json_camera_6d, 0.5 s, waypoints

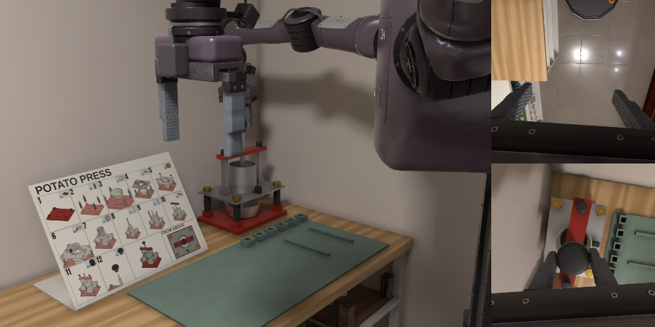R -12 -127 1607, 13 88 45, 88 11 -47, 43. L -55 -31 627, 1 97 26, 68 18 -71, 110. Base. Camera 615, -1 -97 -26
{"right": {"position": [-0.012, -0.127, 1.607], "rotation": [0.465, -0.455, 0.760, 0.876, 0.112, -0.469], "gripper": 0.043}, "left": {"position": [-0.055, -0.031, 0.627], "rotation": [0.729, -0.183, 0.659, 0.684, 0.184, -0.706], "gripper": 0.110}, "base": [0.000, 0.000, 0.000]}

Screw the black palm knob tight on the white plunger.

{"right": {"position": [-0.013, -0.128, 1.607], "rotation": [0.593, -0.438, 0.676, 0.789, 0.146, -0.597], "gripper": 0.041}, "left": {"position": [-0.057, -0.031, 0.627], "rotation": [0.729, -0.184, 0.659, 0.685, 0.184, -0.705], "gripper": 0.110}, "base": [0.000, 0.000, 0.000]}
